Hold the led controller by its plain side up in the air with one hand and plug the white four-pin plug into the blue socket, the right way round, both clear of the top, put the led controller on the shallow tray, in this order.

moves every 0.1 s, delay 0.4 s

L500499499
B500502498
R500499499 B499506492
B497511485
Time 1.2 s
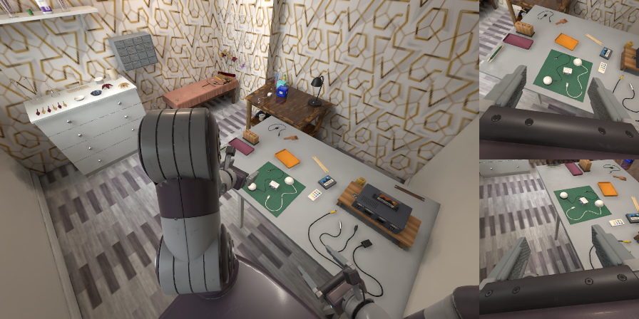C546 R555654294468550580584476548094e577556252 L503633367540553574585507449094e482540295

L498500501 B496517477
B496523469
B495529462
B494534455
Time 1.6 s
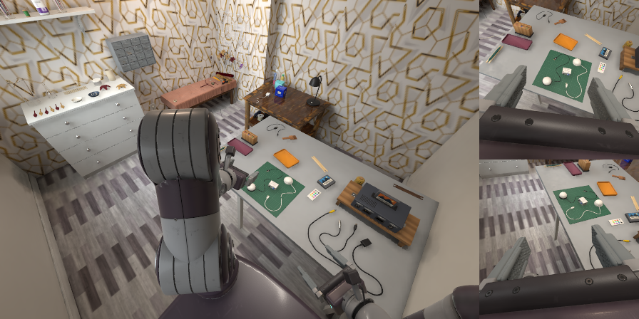C546 R554654295468550580584476548094e576556252 L503633367540553575585508449094e481540295

B493539448
B493542443
B492547437
B492551432
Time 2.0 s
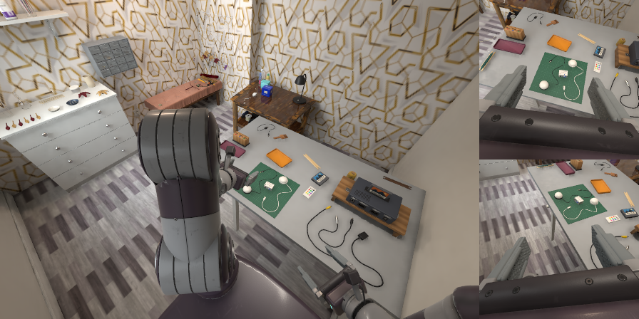C546 R554654295468550580584476548094e578556252 L503633367540553575586508449094e482540294

B492554429
B492557425
B491559421
B491560420
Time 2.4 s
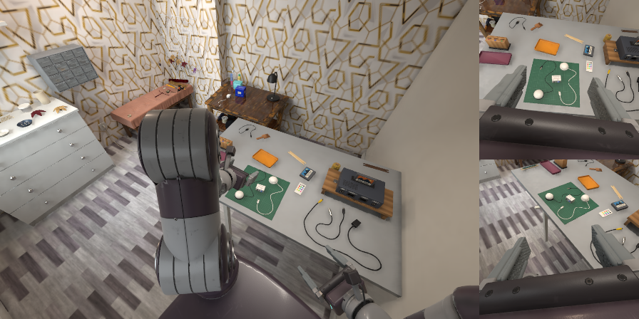C546 R554654295468550580584476548094e579556253 L503633367540553575586508449094e482540293

B491561419
B491562417
B491561418
B491562418
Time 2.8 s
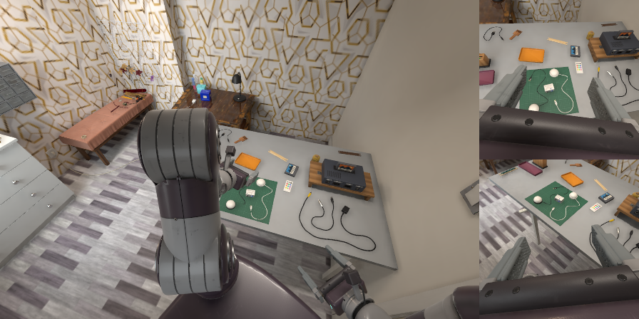C546 R555654294468550580584476548094e580556252 L503633367540553574586507449094e483540293

B492560420
B492559422
B492555426
B492554429
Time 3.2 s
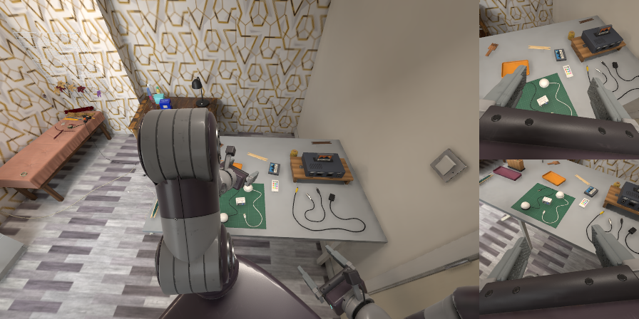C546 R555654295468550580584476548094e580556253 L503633367540553575586507449094e483540293

B492550433
B492545439
B493542444
B494538450
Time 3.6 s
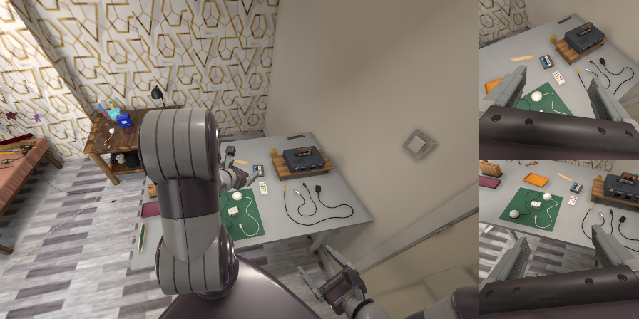C546 R555654294468551580584476548094e580556252 L503633367540553574586507449094e483540293

B494532457
B495527463
B496522471
B497517478
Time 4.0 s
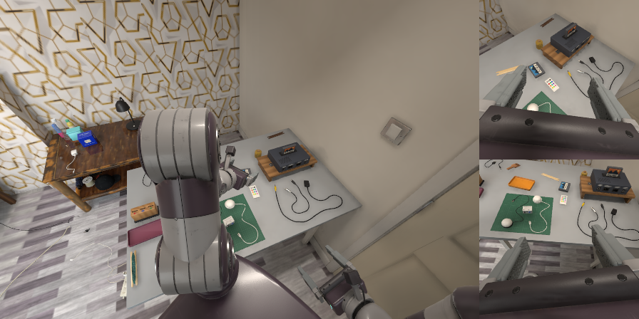C546 R555654294468551580584476548094e579556252 L503633367540553574586507449094e483540293

B498510486
B499505493
hold
hold
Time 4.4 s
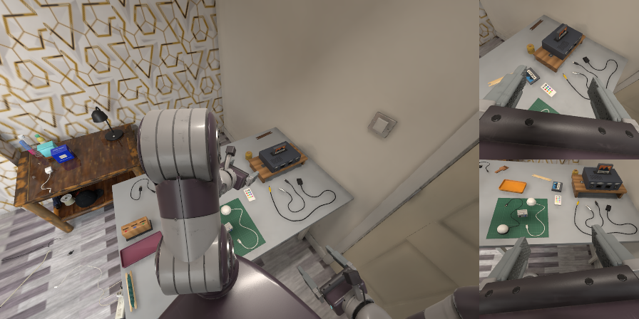C546 R555654294468551580584476548094e578556251 L503633367540553574586507449094e483540294

hold
hold
hold
R521516503496503488500 L506505504499507502500
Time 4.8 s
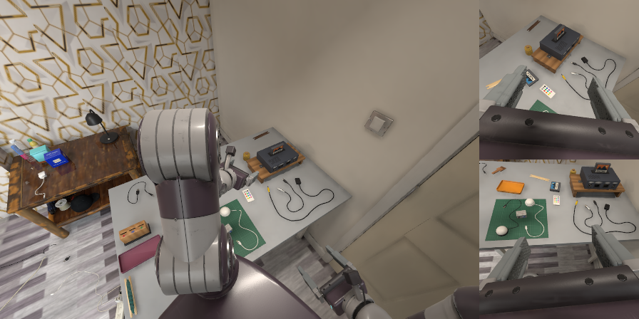C546 R555654294468551580584476548094e577556251 L503633367540553574585507449094e482540295

R543534504490507476500 L513511508499515505500
R551543500484508472500 L516517511499520507500
R551546492479507472500 L515522510498523507500
R543548482473505477500 L512525507498524507500
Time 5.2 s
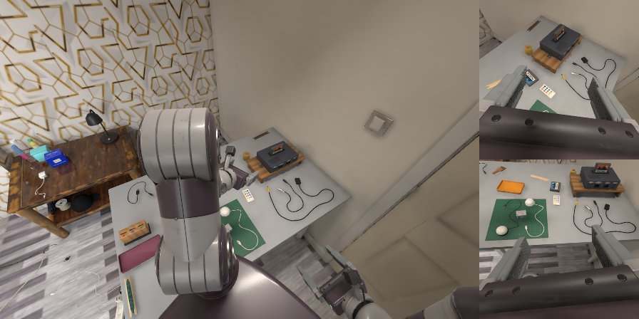C546 R556655295470552580584474548094e577556252 L503633367541554574585508447094e482540295

R530548473468504484500 L508527504498524507500
R510540466464502493500 L505530501498524507500
R491527462464501502500 L502531498498524507500
R476514459465501509500 L498533496498524507500
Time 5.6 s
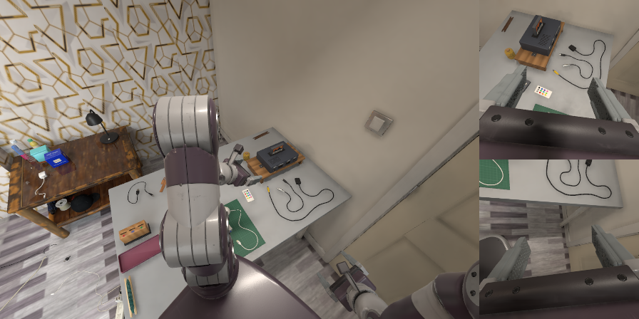C546 R577674293502576565574455550094e577560255 L509642371556560557564513424094e480543308

R467505457465501512500 L495534495499523507500
R469500462469501511500e492500528 L493532493499520506500e497512516
R474498468472501508500e498502519 L492528493499518506500e495520523
R474499475475500507500 L491528493499517505500
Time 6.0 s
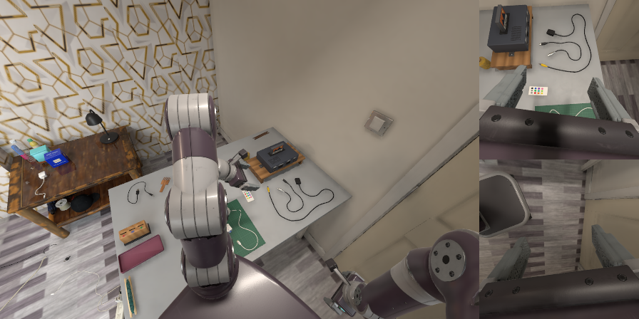C546 R579690279507598520572481567094e574564264 L511656372565568532530516406094e477551325

R456498493479501510500e478513532 L488533490498519505500e497512513
R438498512486502515500e485507523 L484537488498521506500e494529523
R429498523495503520500e471513515 L480539489498522506500e496518517
R428498530504504523500 L479538488499521506500e495531521
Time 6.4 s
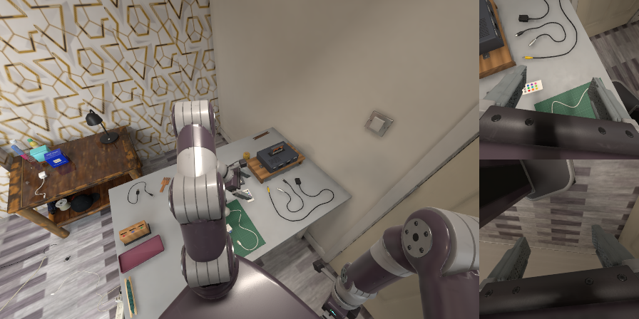C546 R567690264493597476573521565094e570565272 L508670370565575510498515401094e474561337

R500499498500500500500 L500498498500500500500
L510481502
hold
hold
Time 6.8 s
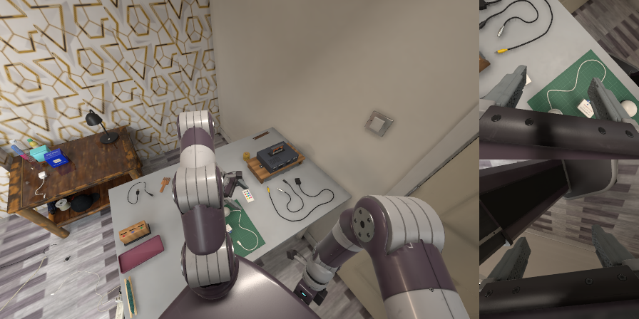C546 R540689269472588461567546558094e558569281 L501686365558580489466511407094e472573346

hold
R499500503 L498501500
R502500519502501503500 L497505497500503501500
R503499538505502506500 L494511495500507502500
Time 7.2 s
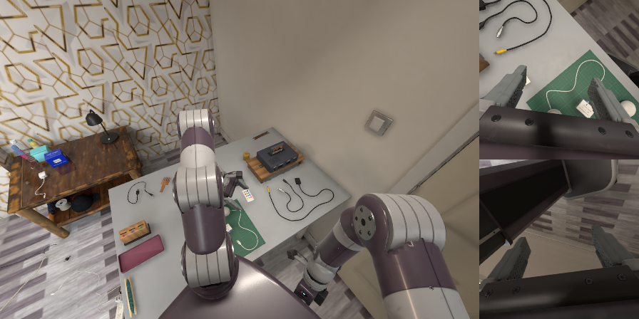C546 R544689268476589461568544558094e558569283 L502684366559580491470512405094e471573348

R495499550507503509500 L491517493500511502500
R483500554510503512500 L487522492499513503500
R473503553513504513500 L483526491499514504500
R467507548515504513500 L482526491500514504500
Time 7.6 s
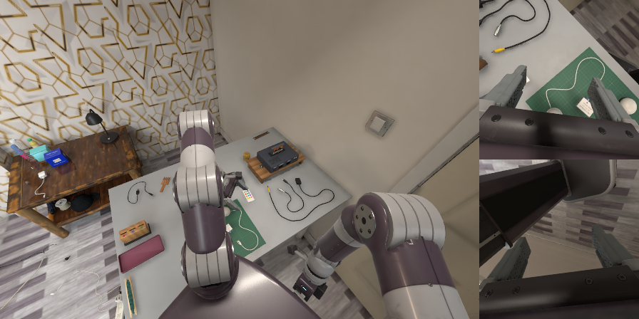C546 R545689274473589463568545558094e560569283 L502686365559580489467511406094e472574348

R464515543518504512500 L482526490500514504500
R462522540520505511500 L481526490499514504500
R462524538521506510500 L481525490499514504500
R462524536523507509500 L482524491500514504500
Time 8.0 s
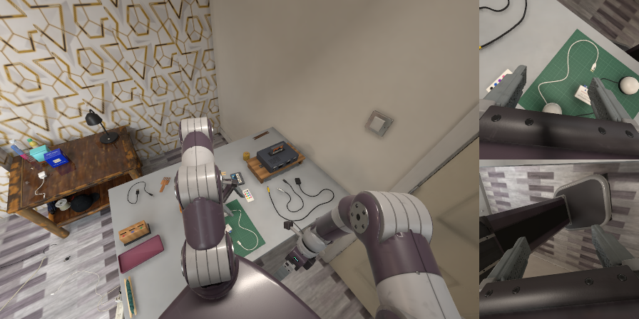C546 R536691297457587478563547562094e560574286 L495697362552582477448508415094e470582352

R465522532525507507500 L484521492500512504500
R468520529526508504500 L486517493500510503500
R473518524526509502500 L489513494500507502500
R478516520524509500500 L492509495500505502500
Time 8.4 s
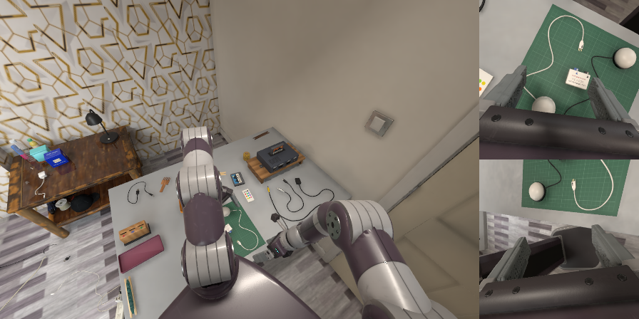C546 R519700315443582505560538570094e555586289 L487708358541584465431504428094e468593355

R486511514520509498500 L496505497500503502500
R492507508516507497500
R497504503510504498500
Re498507490 Le500500501
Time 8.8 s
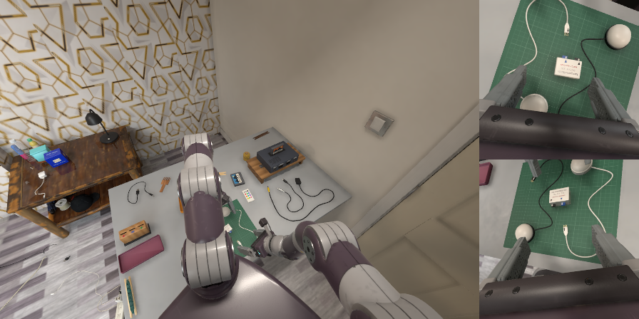C546 R506710328441570539567515573094e546601285 L481716355534585460422501438094e467600357

hold
hold
hold
hold
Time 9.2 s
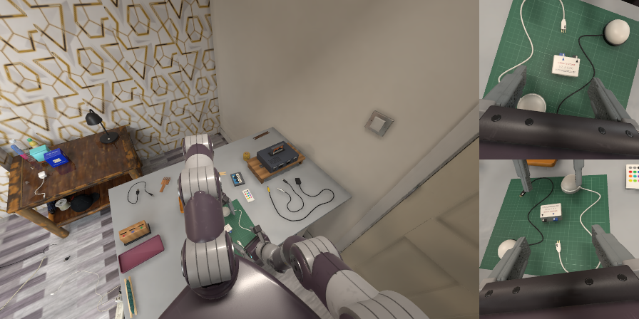C546 R503713332447563556573500569094e540609280 L481717355532586459421500439094e467601357

R500499498 L500498498
hold
L500498498
R500499498
hold
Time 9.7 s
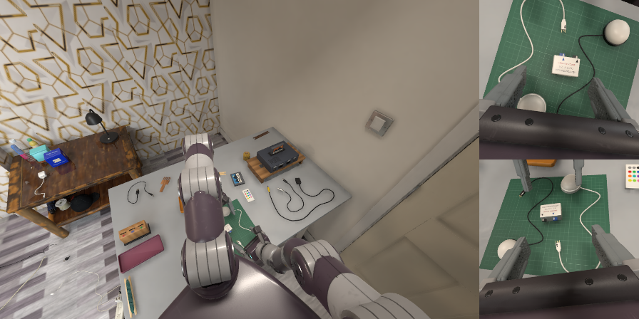C546 R503712332447563557573500569094e540610278 L481716355532586459421500439094e467601357

hold
L498508494500499500479
L497517489500498500472
L500519488
L503518489501499500500
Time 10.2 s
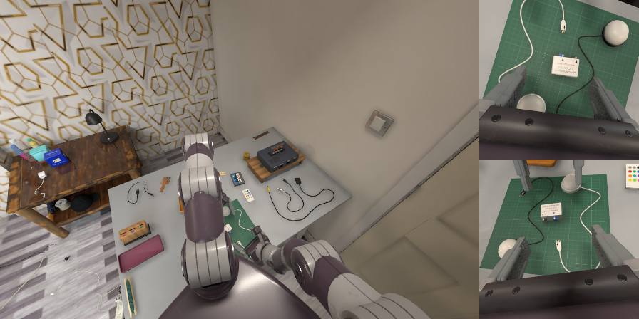C546 R503712331447563557573500569094e540610277 L481716355532586459421500439094e467601357

L505516490
L505512492
L503506496
L500501498500500500497
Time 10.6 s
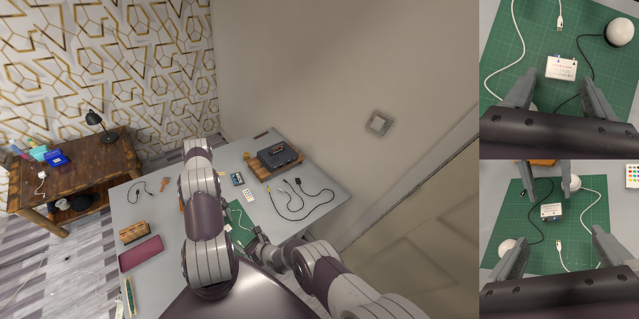C546 R503712331447563557573500569094e540610277 L481723351533585460422500437066e466606357

hold
L500499499500500500460
L501499499500500500460
L501499499500500500490
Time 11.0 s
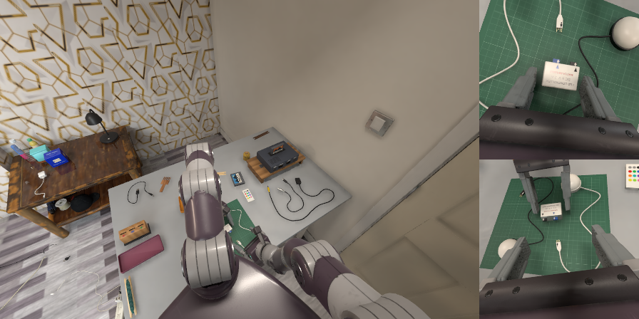C546 R503712331447563557573500569094e540610277 L482728349533586460422500437064e467611358

L500499499500500500490
L500499499500500500490
hold
hold
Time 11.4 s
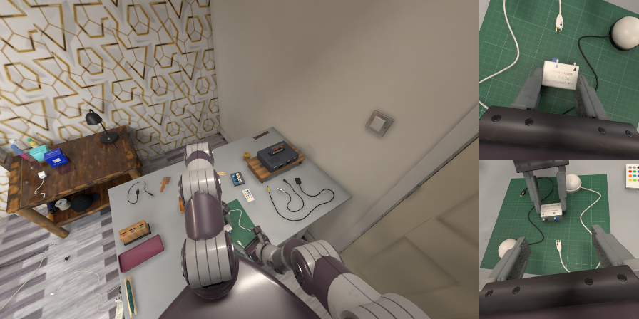C546 R503712331447563557573500569094e540610278 L482728349533586460422500437049e467611358

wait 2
L500486499
R500500499500500500485 L500473499501499500500
R499504499 L498468501500494500500
R497508498500500500483 L497468504499488500500
R496511499 L496475507500484500500
R496512499500500500483 L495482508500483500500
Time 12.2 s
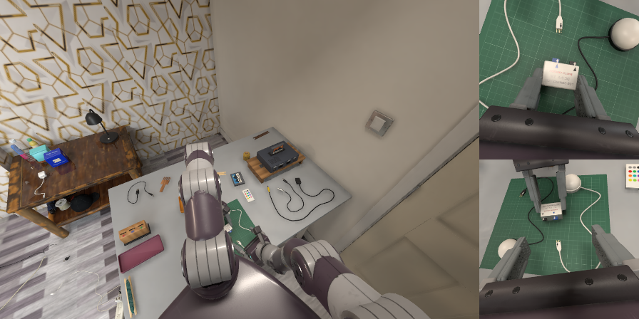C546 R503712331447563557573500569094e540610277 L482726349533586460422500437049e467608357

R496512499 L495485508500483499500
R496511499500499500488 L495486507500484500500
R497511499 L496489505500487500500
R498509499 L497492504500491500500
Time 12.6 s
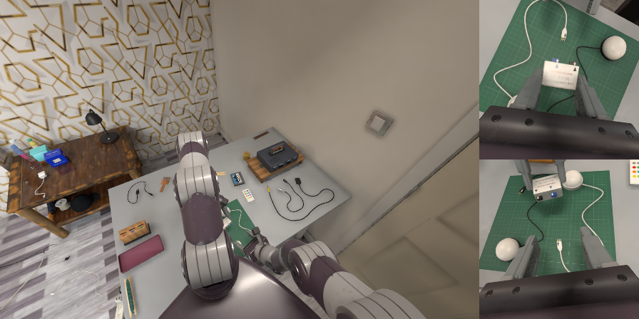C546 R502716332447563557573500569062e539613278 L480713351538586466433500426049e463596355

L499495502500495500500
L500498500
hold
hold
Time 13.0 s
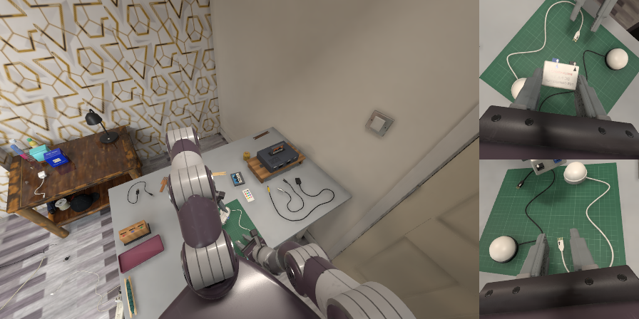C546 R500721332446563556572500569034e538619279 L478708355545586476452500412049e459591352

R497508502500500500489
R494515505
R495510504e495511509 Le499501501
R499502501e495500514
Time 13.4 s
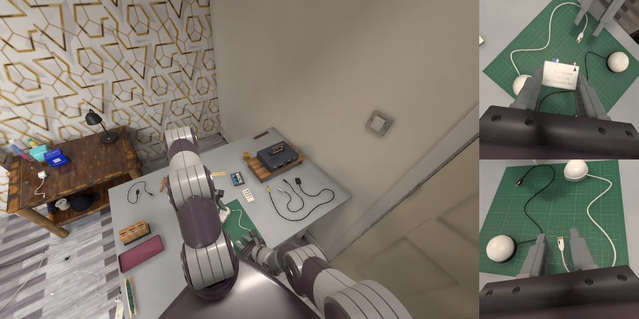C546 R500723332446563556572500569034e538620279 L478707356546586478456500410049e458590351

Re496497514
Re496498512
R500502499
R499506500
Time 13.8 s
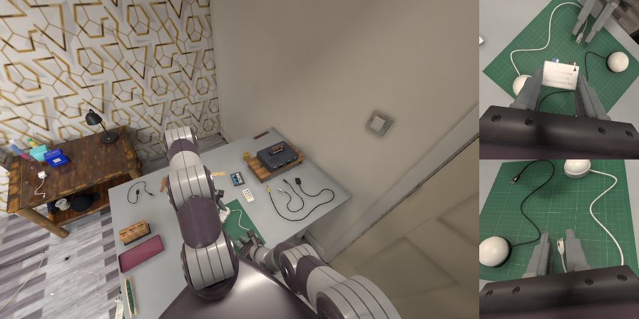C546 R498727333446563556572500569023e537625280 L478707355546586478456500410049e458590351

R499505500
hold
R499500500501499500477
hold
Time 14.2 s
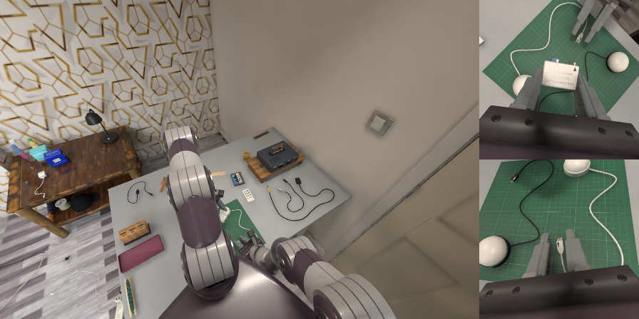C546 R498728333446563556572500569023e535623285 L478707355546586478456500410049e458590351

R500500500500500500500
hold
hold
hold
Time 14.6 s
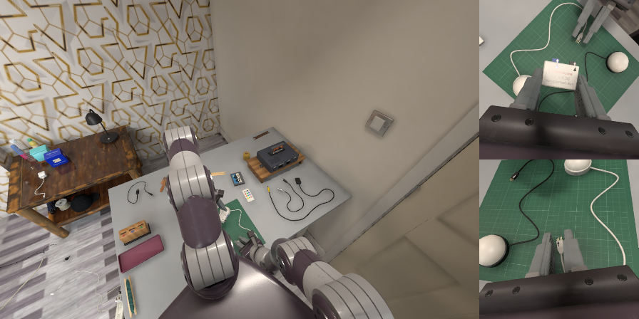C546 R498728334445563555571500570009e535625285 L478707356546586478456500410049e458590352

R500487500
R500474501
R499466506500496500500
R498464512500491500500
R497468519500486501500
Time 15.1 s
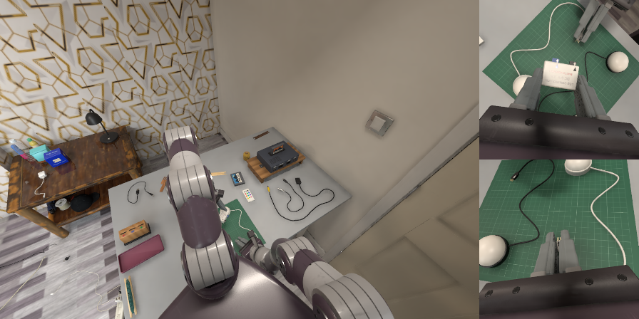C546 R498728334446563555572500570008e535625285 L478707356546586478456500410049e458590351

R497476522500483501500
R497479524501484500500
R496483522500486500500
R492488516500490500500
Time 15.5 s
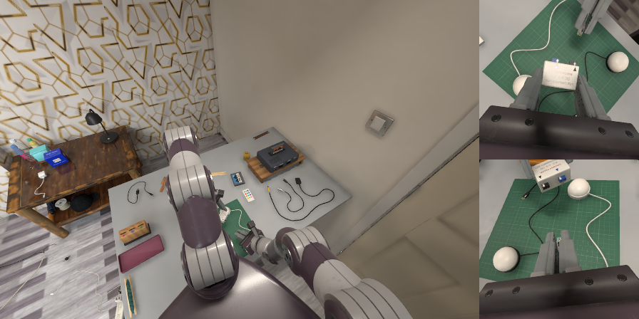C546 R497714338441563551565500576008e537613287 L478707356546586478456500410049e458590351

R488493511501495500500
R486496507
R488498505
R494499502
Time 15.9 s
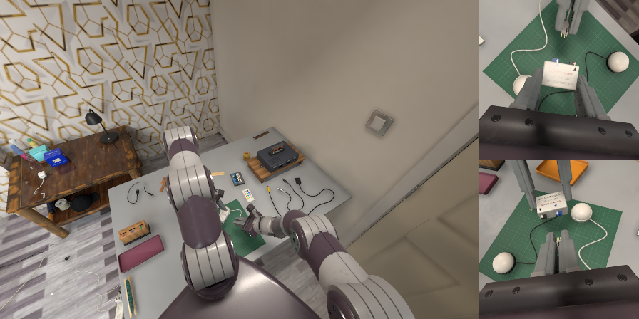C546 R495706348431562536547500588008e542609293 L478707355546586478456500410049e458590351

R498498500500500500500
hold
hold
hold
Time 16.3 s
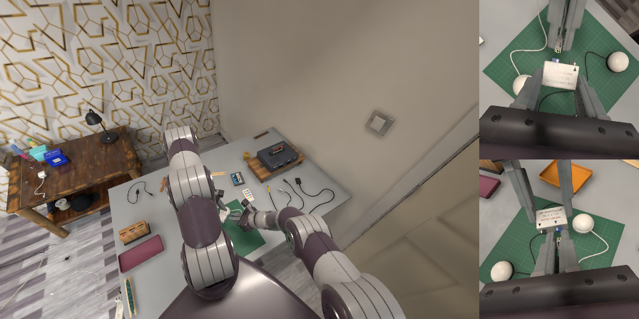C546 R490705351430562535544500590008e540611294 L478707355546586478456500410049e458590351

R500499499
R499498500
R498498501
R498499500
R499499499
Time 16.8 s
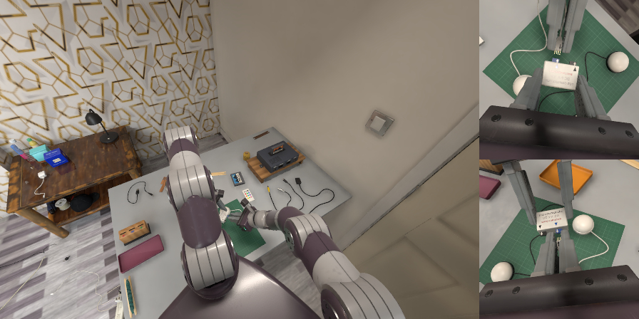C546 R489705351430562535544500590008e539611294 L478707355546586478456500410049e458590351

hold
hold
hold
R499499499
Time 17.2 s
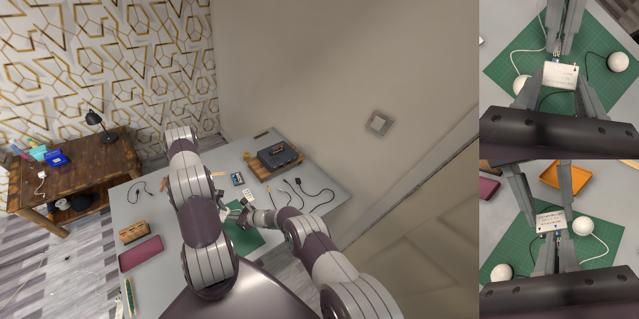C546 R489705352430562535544500590008e539611294 L478707355546586478456500410049e458590351

R497499500
R496499501
R494499501
R494499501
R493498501
R492498502
R491499502
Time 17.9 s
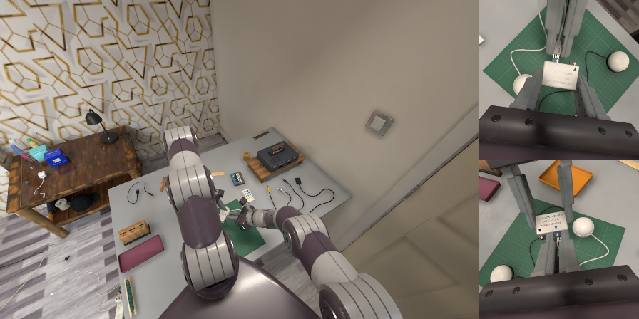C546 R488705353430563535544500590008e538611294 L478707356546586478456500410049e458590351

L504499495499500498500
hold
R499498498
R502498497
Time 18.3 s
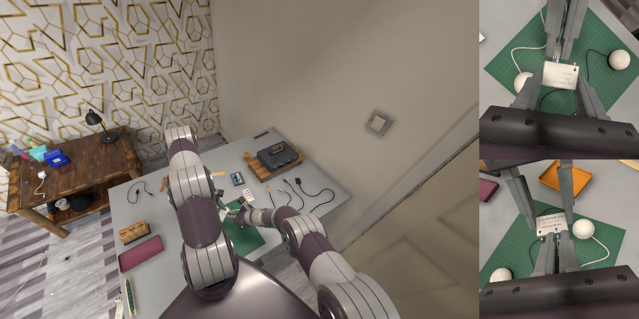C546 R486705353431563535545500590008e537611294 L477707356545587479456500410049e458589351

R503499497
R503499497
hold
R501499498
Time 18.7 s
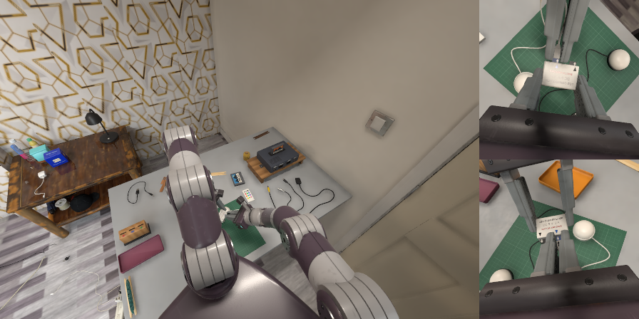C546 R486705353431563535544500590008e537612294 L477707356545587479457500410049e458589351

hold
hold
R501499498500500500521
hold
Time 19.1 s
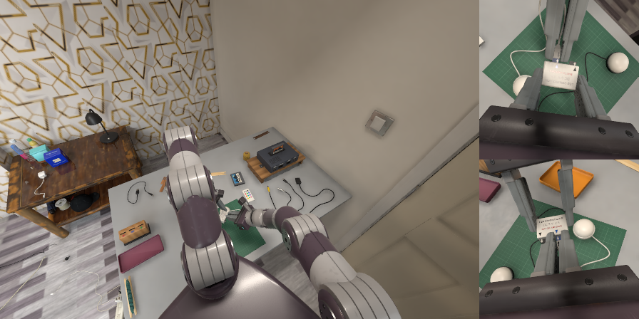C546 R487705353430562535544500590008e538612294 L478707355546586478456500410049e458590351

hold
hold
R500499499
hold
hold
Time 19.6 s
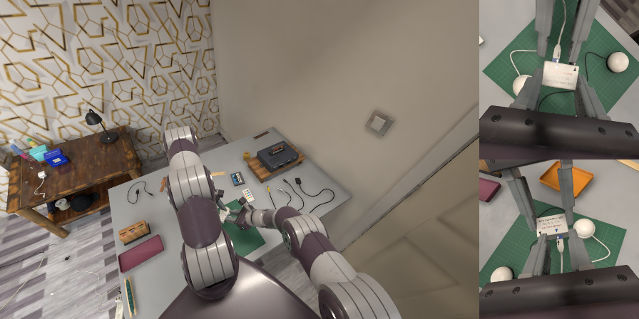C546 R487705353430562535544500590029e538612294 L478707355546586478456500410049e458590351

R508492494
R517484490500500500506
R522476488
R523471487500500500522 L498498500500498500500
R520466489 L487499509500491500500
R515464491500499500508 L475499520501482500500
R510471493 L465499527501476500500
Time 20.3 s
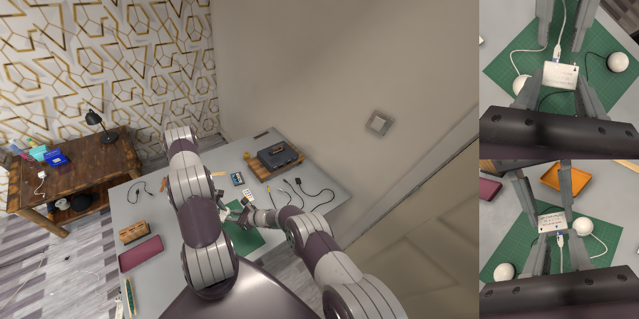C546 R491702351430562535544500590029e540607294 L478707355546586478456500410049e458590351

R506478495 L459500531500472500500
R503488496 L458501532500471500500
L459502533500472501500
R501499499500500500500 L461507531501473501500
